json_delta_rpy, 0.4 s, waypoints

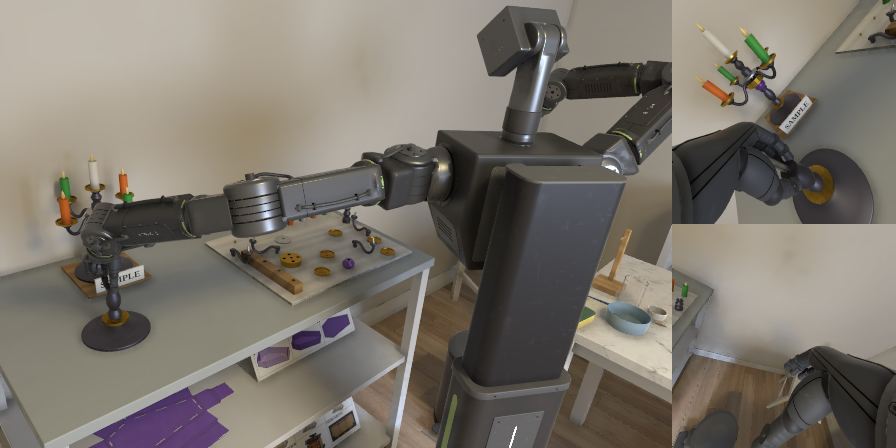R 482 -301 1184, 0 0 -100, 100 0 0, 81, tips 13 -10 103, 18 89 104, 3 90 105, -11 90 102, -24 88 86. L 197 777 938, -2 -1 -100, -94 -33 2, 19, tips 14 -24 104, 20 -56 105, 5 -55 105, -8 -35 48, -18 -35 43. Base. Camera -803 594 1543, 87 -25 -42, -24 -97 9

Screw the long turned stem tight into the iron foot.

{"right": {"position": {"x": 0.6, "y": 1.7, "z": 0.2}}, "left": {"position": {"x": 0.2, "y": 0.4, "z": -0.9}, "rotation": {"roll": 0.0, "pitch": -0.7, "yaw": 5.2}, "grip": 0.31, "thumb": {"thumb_x": 0.4, "thumb_y": 3.5, "thumb_z": 0.2}, "index": {"index_x": 0.1, "index_y": -2.6, "index_z": 0.1}, "middle": {"middle_x": -0.4, "middle_y": -2.8, "middle_z": 0.2}, "ring": {"ring_x": 0.0, "ring_y": 0.1, "ring_z": 1.1}, "little": {"little_x": 0.6, "little_y": 0.8, "little_z": 0.6}}, "base": {"forward": -0.1, "left": 0.0, "turn_left": 0.1}}
